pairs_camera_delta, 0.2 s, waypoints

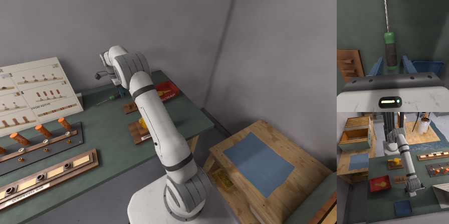R -310 -127 847, 1 69 73, -58 -59 56, 55. Camera 561, 0 -68 -73

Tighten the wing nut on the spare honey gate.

position x=+8 y=-21 z=-35 rotation rx=+0.5 ry=-5.8 rz=-5.5 grip=-20
